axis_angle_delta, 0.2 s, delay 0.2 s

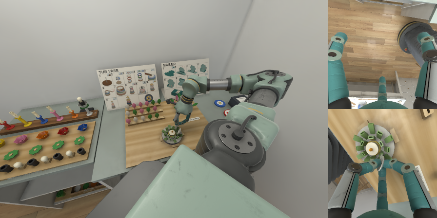R 264 -428 106, 7 25 -97, -10 -96 -25, 3, tips 0 -11 146, 7 4 145, -8 4 145. L 554 333 340, 0 0 -100, 0 -100 0, 142, tips 0 82 147, 71 -41 147, -71 -41 147. Base. Head -51 45. Camera 76 -64 612, 45 -55 -70, -77 -63 0

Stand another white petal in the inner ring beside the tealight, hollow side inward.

right position: 0.0 0.2 -1.1; gripper: 0.0; thumb: -0.1 1.5 -0.8; index: -0.3 -1.0 -0.4; middle: 0.9 -1.2 -0.8
left position: 0.0 0.0 0.0; rotation: -0.57 -0.82 -0.04 0.1
base: 0.0 0.0 0.0
